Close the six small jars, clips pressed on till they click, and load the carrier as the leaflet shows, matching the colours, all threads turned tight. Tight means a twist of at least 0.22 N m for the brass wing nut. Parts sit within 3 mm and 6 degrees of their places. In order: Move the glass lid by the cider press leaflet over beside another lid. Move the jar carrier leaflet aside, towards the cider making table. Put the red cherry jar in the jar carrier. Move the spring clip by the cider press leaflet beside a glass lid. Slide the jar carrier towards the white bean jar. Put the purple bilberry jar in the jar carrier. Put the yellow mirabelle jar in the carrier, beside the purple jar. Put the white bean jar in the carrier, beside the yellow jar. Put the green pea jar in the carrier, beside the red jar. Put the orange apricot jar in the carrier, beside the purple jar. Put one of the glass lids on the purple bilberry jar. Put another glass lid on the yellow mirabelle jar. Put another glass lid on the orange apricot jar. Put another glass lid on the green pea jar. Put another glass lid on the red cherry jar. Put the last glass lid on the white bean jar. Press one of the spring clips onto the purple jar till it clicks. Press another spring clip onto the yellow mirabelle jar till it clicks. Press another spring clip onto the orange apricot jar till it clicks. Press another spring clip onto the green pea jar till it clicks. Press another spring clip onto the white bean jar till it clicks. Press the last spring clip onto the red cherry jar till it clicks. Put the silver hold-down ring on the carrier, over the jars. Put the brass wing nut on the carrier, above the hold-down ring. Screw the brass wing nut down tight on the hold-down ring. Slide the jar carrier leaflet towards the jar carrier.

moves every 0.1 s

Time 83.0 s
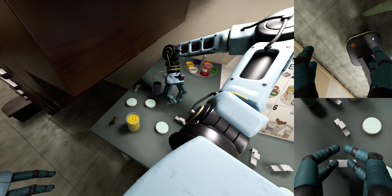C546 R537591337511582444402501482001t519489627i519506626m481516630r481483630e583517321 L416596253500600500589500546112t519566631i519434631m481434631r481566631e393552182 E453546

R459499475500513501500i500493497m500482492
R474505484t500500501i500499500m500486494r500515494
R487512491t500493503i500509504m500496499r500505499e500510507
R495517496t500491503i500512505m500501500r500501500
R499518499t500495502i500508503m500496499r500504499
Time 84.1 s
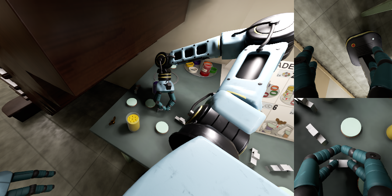C546 R526596331504582443400500494000t518491627i519504625m481516630r481483630e582520325 L416596254500600500589500546112t519566631i519434631m481434631r481566631e393552182 E453546

Rt500491503i500513505m500500501r500501500
Rt500496502i500507503m500496499r500505499
Rt500505498i500494497m500487495r500514495
Rt500510496i500485493m500481492r500519492
Ri500487494
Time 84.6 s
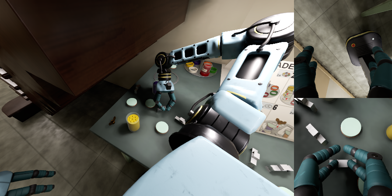C546 R526596331504582443400500494000t518490628i519506626m481516630r481483630e582520325 L416596254500600500589500546112t519566631i519434631m481434631r481566631e393552182 E453546

Ri500494497m500482492
R501501499t500498501i500503501m500490496r500511496
R501500499t500491503i500513505m500499500r500501500
R501499499t500491503i500513505m500501500r500501500
Rt500492502i500512504m500502501r500498501
Rt500495501i500509502m500504501r500497501
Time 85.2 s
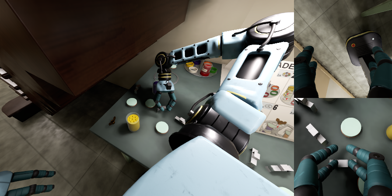C546 R526596331504582443400500494017t518482630i519515630m481518630r481482630e582520324 L416595253500600500589500546112t519566631i519434631m481434631r481566631e393552182 E453546

Rt500496501i500507501m500504501r500496501
Rm500504501r500496501
R500500499m500504501r500496501
R500496499m500504501
R500488499m500504501r500496500
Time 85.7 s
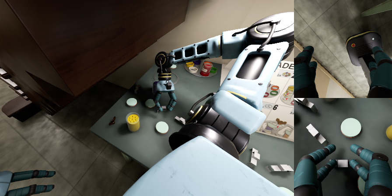C546 R526596331504582443400500494028t518478631i519522631m481522631r481478631e582520324 L416595253500600500589500546112t519566631i519434631m481434631r481566631e393552182 E453546

R507478500499497500500m500502500r500498500
R521468500499491499500m500499500r500501500
R538466501499485498500r500501500
R552472503499479496500r500501500
R563480507499474495500
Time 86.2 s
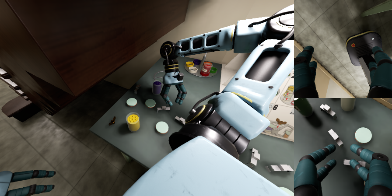C546 R538585332514582444402502478028t518478631i519522631m481522631r481477631e584514318 L416595253500600500589500546112t519566631i519434631m481434631r481566631e393552182 E453546

R570486512498469494500
R576487519498465494500
R580487526498462493500
R582486535498460492500
R583486543498457492500
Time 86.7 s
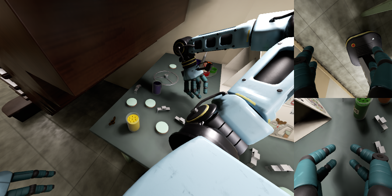C546 R568580342544579457424507435028t518478631i519522631m481522631r481478631e588511309 L416595253500600500589500546112t519566631i519434631m481434631r481566631e393552182 E453546

R581486553498455491500
R576486561498453491500
R570487569498452490500
R562488576499451490500
R553489582499451491500
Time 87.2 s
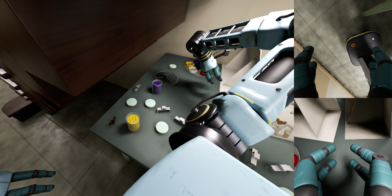C546 R597576369568572490477509403028t518478631i519522631m481522631r481478631e588510308 L416595253500600500589500546112t519566631i519434631m481434631r481566631e393552182 E453546

R543490585499452491500
R533492586499453491500
R523494585500454491500
R514496582500456492500
R507498578500458493500
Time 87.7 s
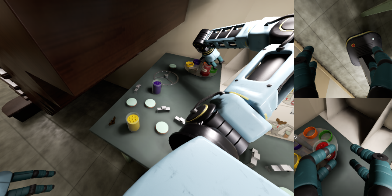C546 R608573403568566531537505407028t518478631i519522631m481522631r481478631e588515314 L416595253500600500589500546112t519566631i519434631m481434631r481566631e392552182 E453546

R501499572500462494500
R497501565501465494500
R493501558501469495500
R491502550501472495500
R492502538501478496500
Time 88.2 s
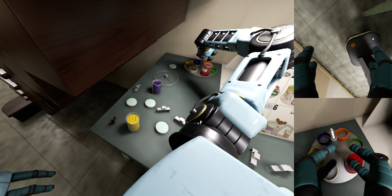C546 R606574428553563556572500431028t518478631i519522631m481522631r481478631e587524322 L416595253500600500589500546112t519566631i519434631m481434631r481566631e392552181 E453546

R495501523
hold
R498499503
hold
hold
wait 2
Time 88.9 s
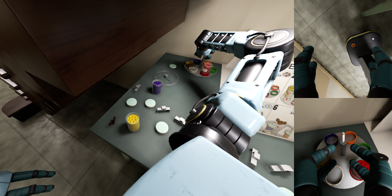C546 R605574433549561562578500437028t518478631i519522631m481522631r481478631e587527324 L416595253500600500589500546112t519566631i519434631m481434631r481566631e392552182 E453546

R505505504t500502499i500498499m500496499r500503499
R510511509t500509498i500488497m500486496r500513496
R515514514t500503499i500496499m500495499r500505499
R516515516t500509497i500486496m500486495r500514495
R516511516500499500500t500501500i500499500m500499500r500501500
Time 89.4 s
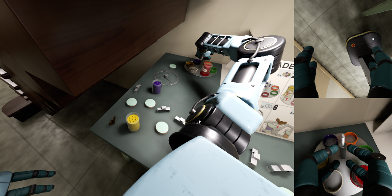C546 R609578437549562561578500437014t518484629i519514629m481512629r481487629e586532327 L416595253500600500589500546112t519566631i519434631m481434631r481566631e392552181 E453546

R514508515t500508498i500488496m500488496r500511496
R510504510t500498502i500501502m500502502r500498502
Rt500496502i500506503m500508503r500493503
Ri500509504
Rt500502501i500500502m500499502r500500502
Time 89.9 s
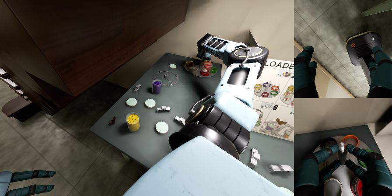C546 R612581441549562562579500438015t518484631i519515630m481514630r481486630e585539331 L416595253500600500589500546112t519566631i519434631m481434631r481566631e392552181 E453546

Rm500497501r500502501
Rt500504501i500495500r500504501
Rt500505500i500494500m500495500r500504500
Rt500506500i500494500m500495500r500505500
Rt500506500i500494500m500495500r500505500
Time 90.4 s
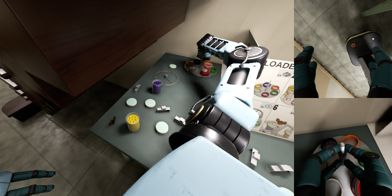C546 R612581441549562562579500438003t518490632i519509631m481508631r481490631e585539331 L416595253500600500589500546112t519566631i519434631m481434631r481566631e392552181 E453546

Rt500500499i500499499m500496500r500505500
Rt500507496i500490495m500492496r500508496
R500498497t500519489i500473483m500475484r500525484
R496497490t500529481i500461469m500463468r500537469
R492497479t500531479i500459464m500460464r500540465
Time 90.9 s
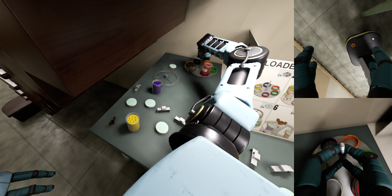C546 R612581441549562562579500438000t519492631i519506631m481504630r481494630e585539330 L416595253500600500589500546112t519566631i519434631m481434631r481566631e392552181 E453546

R488497467
R486497457
R485497453
R485497452t499528482i500462468m500464469r500537469
R485498452t499528481i500461467m500463468r500538468e507470470
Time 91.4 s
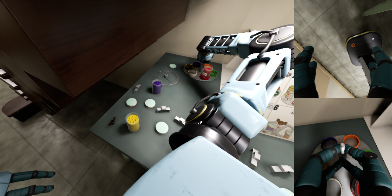C546 R606581427548563561579500439000t519493630i519505630m481504630r481494630e588523319 L416595253500600500589500546112t519566631i519434631m481434631r481566631e392552181 E453546

R484498452t499529479i500460464m500462465r500539465
R484498452502501499500
R483498453
R482498454
R481498455
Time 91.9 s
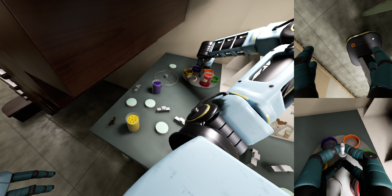C546 R600581409548563561578500438000t519493630i519505630m481504629r481494630e590513307 L416596253500600500589500546112t519566631i519434631m481434631r481566631e392552181 E453546

R480498456e504488474
R481498458e510498474
R482498464e515506476
R486498471e516511481
R490498481e511510489
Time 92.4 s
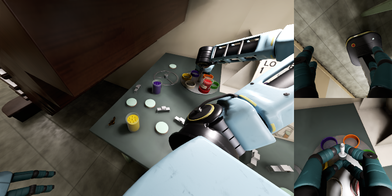C546 R593581394548563561579500438000t519493630i519505630m481504629r481494630e594512297 L416596253500600500589500546112t519566631i519434631m481434631r481566631e392552181 E453546

hold
hold
hold
hold
B499504500
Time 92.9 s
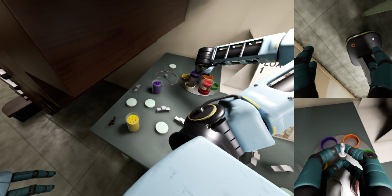C546 R592581392548563561578500438000t520494630i519505630m481504629r481494630e595513296 L416596253500600500589500546112t519566631i519434631m481434631r481566631e392552181 E453546

Rt498529480i501460464m500462466 B497514500
Ri501460464 B494528500
B490542501
B488553501
B487559501
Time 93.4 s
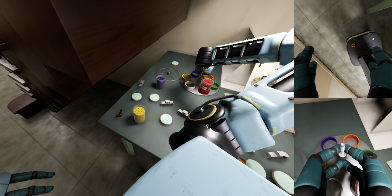C546 R591581391548563561578500438000t519493630i519505630m481504629r481494630e595513294 L416596252500600500589500546112t519566631i519434631m481434631r481566631e392552180 E453546

B487560500
B487555500
R499498497 B489547500
B492535500
Rt500529479 B496521500
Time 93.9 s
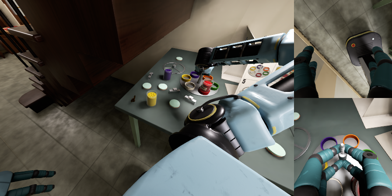C546 R592581392548563561578500438000t519493630i519505631m481503629r481494630e596513297 L416596254500600500589500546112t519566631i519434631m481434631r481566631e393552182 E453546

hold
hold
hold
hold
hold
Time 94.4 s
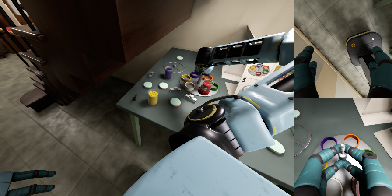C546 R591581391548564560578500438000t520494630i519505631m481503629r481494630e595513296 L416596254500600500589500546112t519566631i519434631m481434631r481566631e392552182 E453546

R500499499500500500500
Rt499522486i500467475m500469477r500532477
R500500498t499508496i500487493m500488494r500512494
Rt500499500i500502500m500501500r500499500
Rt500497500i500504500m500504500r500497500
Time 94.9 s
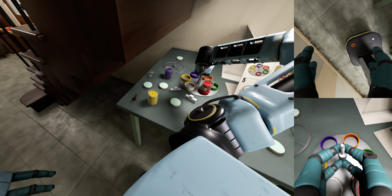C546 R591581391547565559578500438000t520492630i519507631m481505630r481492630e595513296 L416596254500600500589500546112t519566631i519434631m481434631r481566631e392552182 E453546

Rt500495500i500505500m500505500r500496500
Rt499489500i500512500m500510501r500492500
Rt499489500i500511500m500510501r500492500
Rt499494500i500507500m500508501
Rt499499501r500496501
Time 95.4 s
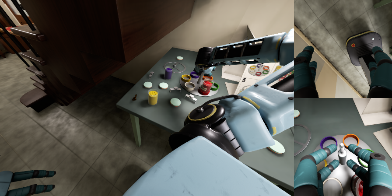C546 R591581391548564560578500438021t519481630i519518631m481516631r481483630e595513296 L416596254500600500589500546112t519566631i519434631m481434631r481566631e392552182 E453546

hold
R499498498
R495491493e504503493
R490483487500501501500e508507487
R488479485499503504500e512513486
R489480488498508510500t500495500i500506500m500507500r500494500e514520492
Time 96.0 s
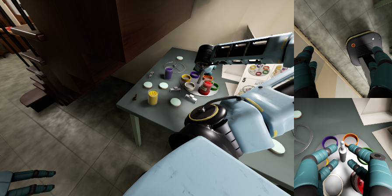C546 R589577388548565560578501437021t518482631i519518631m481517631r481482631e597514292 L416596254500600500589500546112t519566631i519434631m481434631r481566631e392552182 E453546

R489485494496514518500t500483500i500518500m500518500r500482500e516530504
R488491500494521526500t500472500i500528500m500528500r500472500e513532516
R483496505493526533500m500523500
R478499508492529537500
R471501511492531539500t500496499e495515534
